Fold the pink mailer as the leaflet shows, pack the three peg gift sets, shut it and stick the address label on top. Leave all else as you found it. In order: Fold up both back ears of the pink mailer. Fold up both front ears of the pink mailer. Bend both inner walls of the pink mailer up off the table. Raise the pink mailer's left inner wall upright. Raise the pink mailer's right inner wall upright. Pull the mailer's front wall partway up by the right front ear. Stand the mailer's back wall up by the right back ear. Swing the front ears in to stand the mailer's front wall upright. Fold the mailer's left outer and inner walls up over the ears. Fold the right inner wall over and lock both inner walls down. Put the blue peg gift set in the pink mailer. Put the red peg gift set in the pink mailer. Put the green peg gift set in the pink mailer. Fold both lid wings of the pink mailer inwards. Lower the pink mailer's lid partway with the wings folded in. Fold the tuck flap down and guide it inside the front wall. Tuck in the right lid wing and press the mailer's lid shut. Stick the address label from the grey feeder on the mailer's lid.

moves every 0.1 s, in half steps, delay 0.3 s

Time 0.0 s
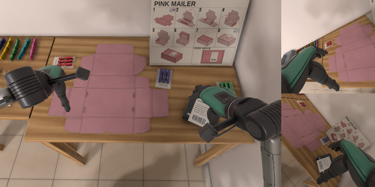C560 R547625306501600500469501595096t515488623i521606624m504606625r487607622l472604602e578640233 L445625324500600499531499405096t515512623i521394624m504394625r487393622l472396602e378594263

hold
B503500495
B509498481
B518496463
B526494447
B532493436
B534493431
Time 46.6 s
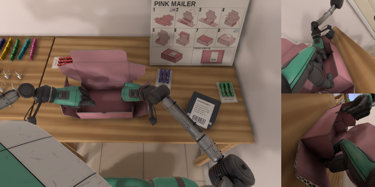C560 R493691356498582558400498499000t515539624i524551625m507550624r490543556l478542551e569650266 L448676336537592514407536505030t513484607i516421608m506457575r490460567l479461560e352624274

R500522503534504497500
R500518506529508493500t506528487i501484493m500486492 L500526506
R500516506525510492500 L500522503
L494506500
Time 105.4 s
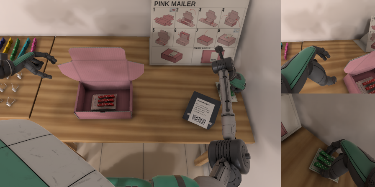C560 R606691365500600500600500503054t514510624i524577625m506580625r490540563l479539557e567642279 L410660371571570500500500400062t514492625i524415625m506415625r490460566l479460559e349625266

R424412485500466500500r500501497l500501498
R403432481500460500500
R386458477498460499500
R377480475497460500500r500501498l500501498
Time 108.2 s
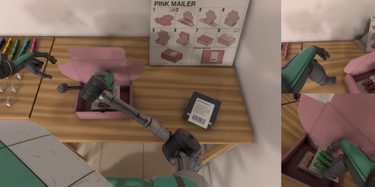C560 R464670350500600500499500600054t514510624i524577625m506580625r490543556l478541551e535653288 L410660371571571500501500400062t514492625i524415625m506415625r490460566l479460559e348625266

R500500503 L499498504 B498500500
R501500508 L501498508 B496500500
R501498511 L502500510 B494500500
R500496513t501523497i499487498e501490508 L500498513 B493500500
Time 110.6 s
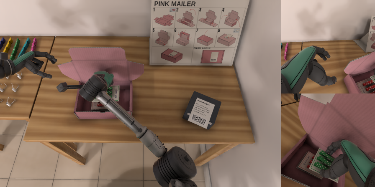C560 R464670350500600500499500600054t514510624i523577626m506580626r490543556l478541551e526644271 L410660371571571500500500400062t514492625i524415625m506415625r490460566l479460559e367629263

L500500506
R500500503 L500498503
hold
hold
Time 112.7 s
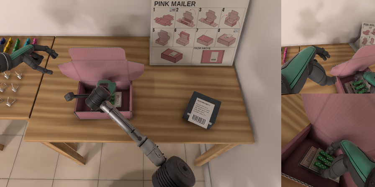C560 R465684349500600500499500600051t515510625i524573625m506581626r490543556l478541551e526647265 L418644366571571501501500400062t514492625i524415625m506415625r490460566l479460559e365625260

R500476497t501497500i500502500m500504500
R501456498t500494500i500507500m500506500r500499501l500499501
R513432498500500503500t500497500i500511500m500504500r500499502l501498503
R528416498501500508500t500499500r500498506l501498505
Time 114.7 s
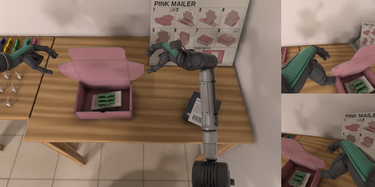C560 R513644367429571499498500600065t515507625i523586625m506587626r490540566l478539559e549639265 L417645366571571501501500400062t514492625i524415625m506415625r490460566l479460559e365625260

hold
hold
hold
hold
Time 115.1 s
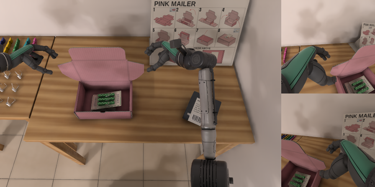C560 R512644367429571499499500600065t515507625i523586625m506587626r490540566l478539559e549639265 L417644366571571501501500400062t514492625i524415625m506415625r490460566l479460559e365625260

R487514497500502500500t500504500i500495500m500495500 L514512499t501496500i500505500m501505500
R474530496 L527524499
R467540496t500504500m500495500 L534534500500502500500t500496500m500505500
R470534498500502500500t500504500i500495500m500494499 L531530500t500496500i500505500m500505500
R479522498t500504500i500495500m500494499 L520520498t500496500i500505500m500505500
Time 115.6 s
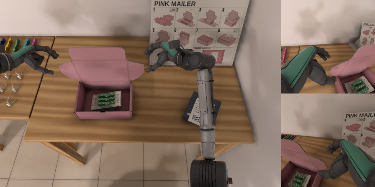C560 R510647367429571500499500600059t515509625i523583625m506584626r490540566l478539559e548641264 L420647366571571501501500400056t515490625i524418626m506418625r490460566l479460559e366627260

Rt500504500i500495500m500494500 L507506498t500496500i500505500m500505500
Rt500504500i500495500m500495500 Lt500496500i500505500m500505500
Rt500504500i500495500m500495500 Lt500496500i500506500m500505500
Rt500504500i500495500m500495500 Lt500496500i500506500m500505500
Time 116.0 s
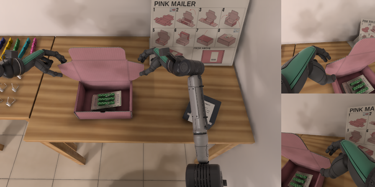C560 R506652367429571500500500600048t515514625i523577625m506577625r490540566l478539559e547644262 L424651366571571500500500400047t515486625i524424626m506424625r490460566l479460559e367629260

Rt500505500i500495500m500495500 Lt500495500i500506500m500505500
Rt500505500i500495500m500495500 Lt500495500i500506500m500505500
Rt500505500i500495500m500495500 Lt500495500i500506500m500505500
Rt500505500i500495500m500495500 Lt500495500i500506500m500505500
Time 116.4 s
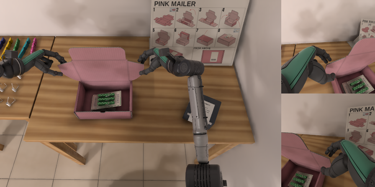C560 R506652367429571500500500600039t515517625i523572625m506572625r490540566l478539559e547644262 L424651366571571500500500400037t515482625i524430626m506429625r490460566l479460559e367628260

Rt500505500i500495500m500495500 Lt500495500i500506500m500505500
Rt500505500i500495500m500495500 Lt500495500i500506500m500505500
Rt500506500i500495500m500495500 Lt500494500i500506500m500505500
Rt500506500i500495500m500495500 Lt500494500i500506500m500506500
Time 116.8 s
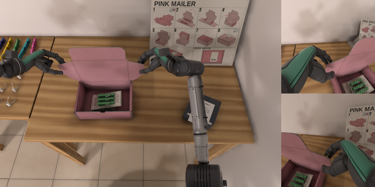C560 R506652367429571500500500600027t515523625i523566625m506566625r490540566l478539559e547644262 L424651366571571500500500400025t515476625i524437626m506435626r490460566l479460559e367628260

Rt500506500i500495500m500495500 Lt500494500i500506500m500506500
Rt500506500i500495500m501495500 Lt500494500i500507500m500506500
Rt500506500i500495500m501495500 Lt500494500m500506500
Rt500506500i500494500m500495500 Lt500494500i499501499m500505500
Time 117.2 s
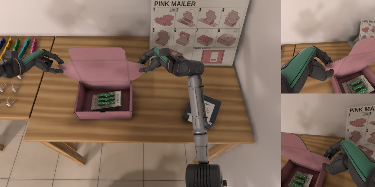C560 R506652367429571500500500600013t515531625i523559626m506559625r490540566l478539559e547644262 L424651366571571500500500400010t515468625i524444626m506443626r490460566l479460559e367628260

Rt500506500i500494500m500495500 Lt500494500i499500499
Rt499506500 Lt500496499i499505499m500502499
R500500497500502500500t500503499i500498499m500498499 L501500498500498500500t501491496i499506498m499504497r500499498l500500499
R498500490500510500500t501509497i499496498m499496498r500500499l501500499 L502500491500490500500t501486494i498508497m499506496r500500497l500500497
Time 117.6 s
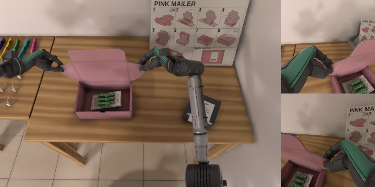C560 R506652367429571500500500600001t515537625i524553626m506553626r490540566l478539559e547644262 L424651366571571500500500400000t515464625i523449626m506448626r490460566l479460559e367628260

R497502482500522500500t501514494i498493497m499494496r500500497l501500497 L504500480500478500500t501485494i498509497
R495500472500532500500t501515494i498493497m499493496 L505500470500468500500m500506497r500500497
R493500465499536502500t501515494i498492497m499492496r500500497 L510500464500464500500r500500497l501499498e460492464
R487500466499538502500t502515495r500500497l501501498 L515500463498462499500t502485495l501499498
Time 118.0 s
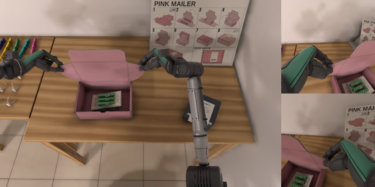C560 R506652365430571505508500600000t515538625i524552626m506553626r490540565l479539558e548647260 L424651364570571505508500400000t515463624i524450626m506449625r490460563l479460557e364629258

R480500468499540502500t503515495m500491496l501501498 L523500467500462497500i497506498r500500497l501499498
R473500470499540502500t504515495r500500497l500501498 L529500469500462497500t503485495l500500498
R469502471499538502500 L533500470500462500500
R464502475499538502500t506514495m499490495r500500497l500500498 L538500474500460500500t506486495i498508497m499508496r500499497l500500498
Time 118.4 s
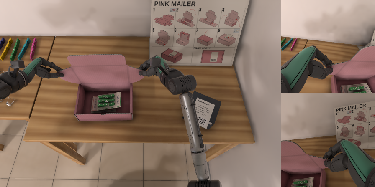C560 R505652360434571524534500594000t513539624i523551625m506553626r491540561l479540555e548655251 L425651358566571524534500406000t513463624i524452625m507449625r490460560l479459554e358628251

R463502479499538502500 L539500478501460498500
R462502483499538502500i498490496m498493496r499501498l500501498 L540500484500462497500t504486495m499505497l500499498
R462502486499538502500e452510501 L540500487498462499500
R463502487500534500500m499495498r500501499l500501499e467500508 L539500488498466499500i496511496m500502499r499499499
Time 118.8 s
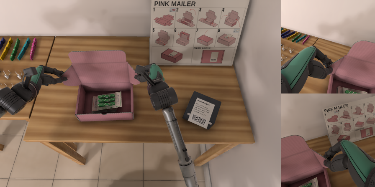C560 R501652355441571539556500583000t515539624i524554626m507551625r491540559l479540553e544659247 L429651354558571540556501417000t515463624i524448626m507450625r491459558l479460553e359632250

R468502491500528500500e483494514 L535500490500472500500
R475502495t499516494i497487495m500497498r500501499l500501499e491494514 L525500495500484500500
R484502500497504500500 Lt500484495m500501500r500498499
hold
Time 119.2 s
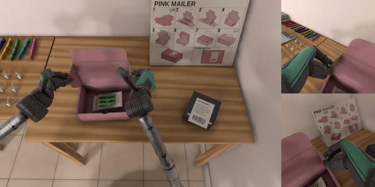C560 R496652353454570554575499566000t518538625i525556627m506550624r490541557l479541552e536662247 L434651352546570554576500435000t517464625i525447627m506452624r490459556l478459551e368637255

R490502499t497516494i496486495m500497499r500501499
R488502498t497512496i497490496m500498499 L511502499t499488496i498510497m500501500
R487500494t499504499i499496499m500499500 L521500491t500496499i500503499m500501500r500501500
R483500489t500499500i500501500m500501500r500499501 L533500483t500501500i500499500m500499500
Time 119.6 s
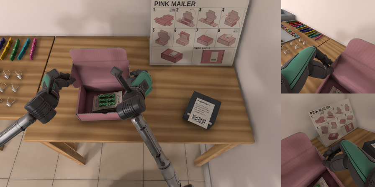C560 R495652353457571556579500561000t519538625i526556627m506550624r490542556l478542551e535661248 L436651352543570557580500440001t518464625i524446627m506451624r490457555l478459551e371639257

R478500489t500499500e503498500 L537500484t500501500
R475500492t499499499i499500499m500502499e506496505 L533500489t499500499i499499500m500497499
R477500496t499499499i499498499m500503500e503496505 L525500495t498499499i499499500m500497500
R480502496500494500500t498497499i499502499m500508500r500500501l500499501 L521502497t498501499i500494500m500492501r500500501l500501501
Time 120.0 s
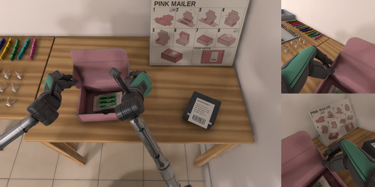C560 R493652351457571556579500561007t520534625i527562628m506551624r490541557l478542551e534661248 L440651349543570557580500440007t519469626i524443627m506451624r490458556l478459551e373640258

R498506496502482504500t497491499i499507498m500513501r500499504l500500503 L504508498500516497500t496507498i500487498m500486501r500501504l501502503
R521510497504468508500t497486500i499509497m500517501l500499504 L481512497502530494500t496513498i501481496m500483501r500502507l500502505e446488465
R547510503505462510500t497484500i499512496m500518501r499501505l501498506 L455512501505536491500t496518499i500475493m500482501e422476447
R562504510507460511500t498483500i498519496m500519501r500500505 L438504505505536488500t499518500i499471493m500481501e419466441
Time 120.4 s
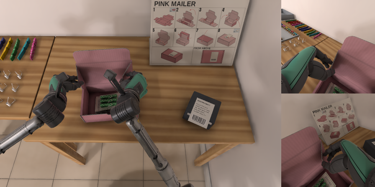C560 R490652350454570554576500565017t519531624i526567627m506558624r490541558l478542552e536661248 L443651349546570555577500437016t518472625i523438628m507443625r490458557l478460552e374640258

R569502514505462512500t498485500i497522497m500517500l500499502 L428502510505536488500t500515500i499481498m500482500r500500502l501500502e426460442
R570500517505462512500t499491500i499511501r500499503l500500502 L427500512505536488500t501507500i500496502r500500502e436456449
R563502525505462510500i500501503 L435500518506536490500t500501500i501505504r500500502e453456463
R555500534507462511500t500499500 L443500527506534490500i501507503r500500502l500500502
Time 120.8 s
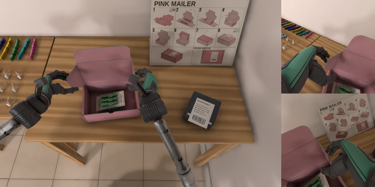C560 R500654351435564542556503583058t515511625i524586623m506581626r490540564l479540558e551660242 L433653349563564544559497419063t515492624i523407621m507420626r490460563l478461556e359634247

R541500545505462512500i500496501l500499501 L452500541506534490500r500500502
R529500553505464512500i500498500 L462502551505532488500l500500502
R509498557505464510500 L478498560506530490500e530510541
R493498557505464510500 L496500560506532490500
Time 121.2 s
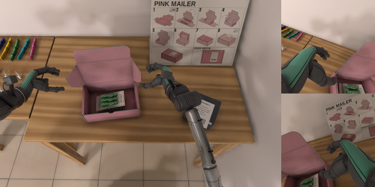C560 R511654357422557525533504595065t515507625i523588626m506587625r490540566l478540559e560653244 L422653353577558528537496407065t515493624i524413625m507413625r490460565l479461558e352626243

R483496551507464511500l501500500 L514500551506534490500
R478498542507464511500 L520500541506534490500
R482498524506474508500 L518498525505524491500
hold
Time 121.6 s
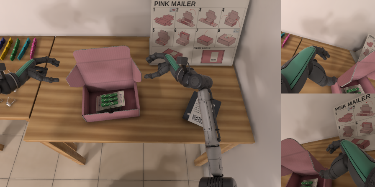C560 R512653367414551508511503599065t515507625i523587625m506587625r490540566l478539560e556647254 L420653363585551514518498402065t515493624i524413625m507413625r490460566l479461559e357628249

hold
L500498497502500501500
L500500497
hold
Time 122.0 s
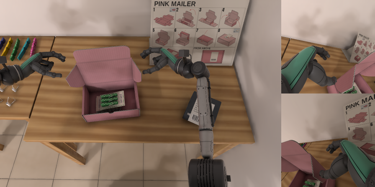C560 R509653371412547496496500600065t515507625i523587625m506587625r490540566l479539560e548640265 L423652368589546503504500400065t515493624i524413625m507413625r490460566l479461559e368633258

hold
hold
R485502496500492500500t500504500i500496500m500496500 L530498483500492500500t500495500i500505500m500504500
R471504491500486500500i500495500m500495500 L558498468500484500500t500494500i500506500m500505500
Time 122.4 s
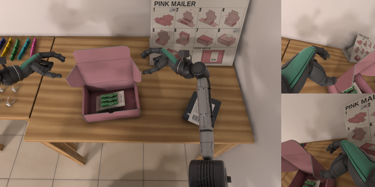C560 R509653370412547497496500600065t515507625i523587625m506587625r490540566l479539560e548640265 L423652367588547503504500400065t515493624i524413625m507413625r490460566l479461559e368633258

R468502486500488500500t500504500i500495500m500495500 L562500461t500494500
R475500484t500504500i500495500m500495500 L541498470t500495500i500505500m500505500
R479500482t500504500i500495500m500495500 L529500478t500496500i500505500m500505500
R477500483t500504500i500495500m500495500 L531500482t501496500i500505500m500505500e491492498
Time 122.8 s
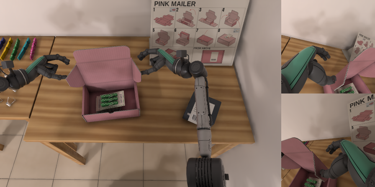C560 R505654369412547491490500600058t515510625i523583625m506583625r490540566l479539560e547639266 L430652364588547509511500401056t515489624i524418625m507417625r490460566l479461559e365633255

R478500486t500504500i500495500m500495500 L530500486t500496500i500505500m500505500
R478500489t501504500i500495500m500495500 L529498491i500505500m500505500
R478498492t501504500i500495500m500495500 L528498495t500497500i500505500m500505500
R478500495t501504500i500495500m500495500 L529500496t501497500i500505500m500505500
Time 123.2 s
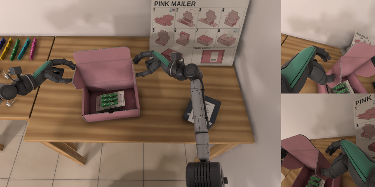C560 R501654366412547491489500599048t514514624i523577625m506577625r490540566l479539560e547642264 L436652359588547510511500401045t515483624i524423625m507423625r490460566l479461559e362632253

R480500496t501504500i500495500m500495500 L528500500t501496500i500504500m500505500
R480500499t501505500i500495500m500495500 L526498504i500504500m500505500
R482498500t501505500i500495500m500495500 L522498508t501497500i500504500m500505500
R482498503t501505500i500501500m500501500 L521500510t501497500i500504500m500505500
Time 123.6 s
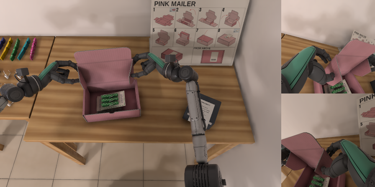C560 R496654365412547491489500599036t514519624i523570625m506571625r490540566l479539560e546645262 L442652358588547510511500401034t514479624i524430625m506430625r490460566l479461559e363631254

R483498504t501506499i500497499m500498499 L516500509t502496500i500505500m500505500
R486500504t501506499m500497499r500501499l500500499 L514500509t501501500i500505500m500505500
R489500504t501506499i500495499m500495499r500501498l500500498 L509500508t501500501i499500500m500501500
R490500505 L508500506t502493499i499502499m500502499r500500499l500500499
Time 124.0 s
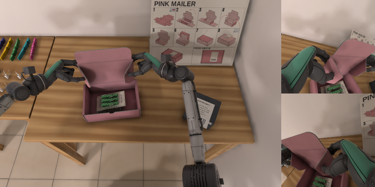C560 R493654365412547491489500599030t514524624i523568625m506569625r490540566l479539560e545645263 L447652360588547510511500401027t514477624i524434625m506435625r490460566l479461559e365632257

R492500504t501505499r500500498l500501498 L506500505r500500498l500500498
R493498505t501506499i500496500m500497500r500500498 L505500507t502492499i500503500m500503499r500500497
R495498506t501506499l500501498 L504500508i500503500m500504499
R495498506t501507499i499495499m500496499r500500498 L502498510t501494499i500504499l500499499
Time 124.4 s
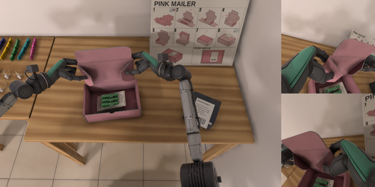C560 R491654366412547491489500599022t514527624i524565625m506565624r490541564l479539558e543644264 L448652361588547510511500401023t514475624i523437625m507437625r490460565l479461559e367632258

R496500505t502509498i499494498m500495498 Lt501493499i500505499m499505499r500499498l500499499
Rt502509498i499493499m500494499 Lt501491498i500505499l500499498
Rt501510498i499494499m500495499r500501498l500500498 Lt501490498m500505499
Rt501509498i499494499m500495499 Lt501489497i499505498m500505498r499500498
